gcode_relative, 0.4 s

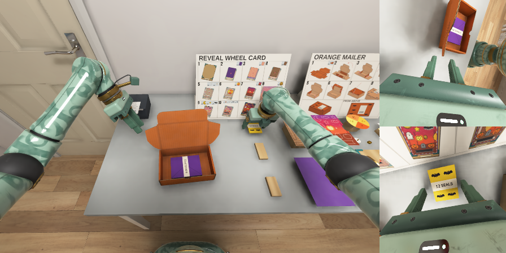R 613 -301 27, 20 1 -98, 3 -100 0, 84. L 496 179 169, -21 -46 -87, -95 -11 29, 30. Base. Head 0 51. Camera 152 0 593, 63 0 -78, 0 -100 0

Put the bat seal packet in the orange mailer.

T1 G91 G1 X0.5 Y0.0 Z-0.1 A0.0 B0.1 C0.0 S30.5
